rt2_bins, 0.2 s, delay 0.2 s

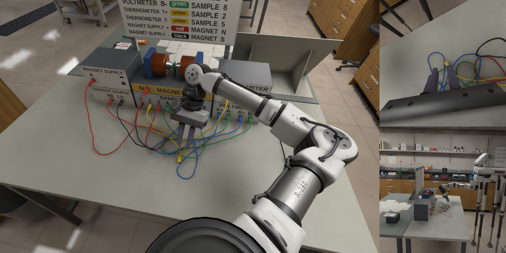R 606 112 93, -49 10 -87, 22 97 -1, 22. Base. Head 12 49. Camera 246 16 596, 65 14 -75, 21 -98 0

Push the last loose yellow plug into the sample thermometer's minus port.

0 124 129 120 130 129 148 205 128 128 128 128 128
